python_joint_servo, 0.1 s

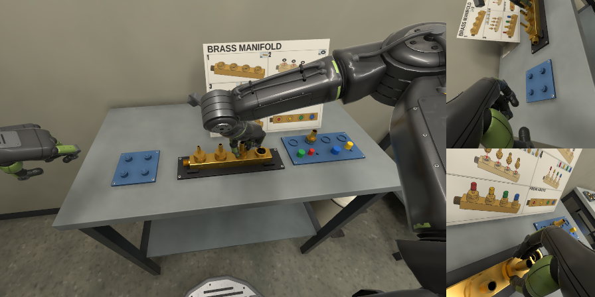R joints 110 20 -111 109 78 -98 138, 459 -107 945, 0 0 -100, 62 -78 0, 24, tips 12 27 124, 23 65 125, 7 67 126, -10 42 56, -22 42 51. L joints 49 95 -35 128 100 -57 -31, 389 328 1021, 32 19 -93, -50 86 1, 22, tips 17 -21 106, 17 -73 107, 6 -43 74, -10 -40 66, -21 -39 60. Torso joints 379. Base. Head -7 47. Camera 101 -7 1347, 67 -8 -74, -12 -99 0
right.servo_j([1.915, 0.351, -1.945, 1.907, 1.362, -1.708, 2.403])
right.gripper.move(0.024)
right.move_thumb(0.012, 0.027, 0.124)
right.move_index(0.023, 0.065, 0.125)
right.move_middle(0.007, 0.067, 0.126)
right.move_ring(-0.010, 0.042, 0.056)
right.move_little(-0.022, 0.042, 0.051)
left.servo_j([0.855, 1.664, -0.612, 2.236, 1.738, -0.993, -0.548])
left.gripper.move(0.022)
left.move_thumb(0.017, -0.021, 0.106)
left.move_index(0.017, -0.073, 0.107)
left.move_middle(0.006, -0.043, 0.074)
left.move_ring(-0.010, -0.040, 0.066)
left.move_little(-0.021, -0.039, 0.060)
torso.move(0.379)
base.move(0.000, 0.000, 0.000)
head.move(-0.122, 0.826)

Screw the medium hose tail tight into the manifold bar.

right.servo_j([1.923, 0.273, -1.971, 1.782, 1.522, -1.773, 2.605])
right.gripper.move(0.008)
right.move_thumb(0.019, 0.049, 0.117)
right.move_index(0.022, 0.054, 0.122)
right.move_middle(0.006, 0.054, 0.120)
right.move_ring(-0.010, 0.043, 0.056)
right.move_little(-0.021, 0.041, 0.052)
left.servo_j([0.855, 1.665, -0.613, 2.236, 1.740, -0.991, -0.549])
head.move(-0.123, 0.825)
